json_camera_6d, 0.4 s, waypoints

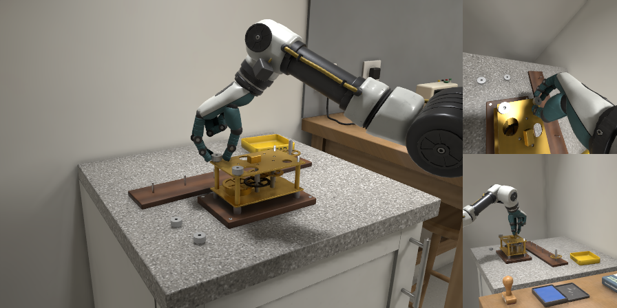R -26 -1 779, 0 95 32, -99 -4 12, 18, tips 16 30 124, 24 64 125, 5 63 125, -10 43 56, -22 42 51. Base. Camera 1227, 0 -95 -32
{"arm": {"position": [-0.026, -0.001, 0.779], "rotation": [-0.123, 0.318, -0.940, -0.992, -0.039, 0.116], "gripper": 0.018, "thumb": [0.016, 0.030, 0.124], "index": [0.024, 0.064, 0.125], "middle": [0.005, 0.063, 0.125], "ring": [-0.010, 0.043, 0.056], "little": [-0.022, 0.042, 0.051]}, "base": [0.000, 0.000, 0.000]}

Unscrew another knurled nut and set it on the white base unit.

{"arm": {"position": [-0.027, 0.000, 0.778], "rotation": [-0.890, 0.143, -0.433, -0.456, -0.288, 0.842], "gripper": 0.020, "thumb": [0.016, 0.029, 0.124], "index": [0.024, 0.064, 0.126], "middle": [0.006, 0.065, 0.125], "ring": [-0.010, 0.042, 0.061], "little": [-0.022, 0.041, 0.054]}, "base": [0.000, 0.000, 0.000]}
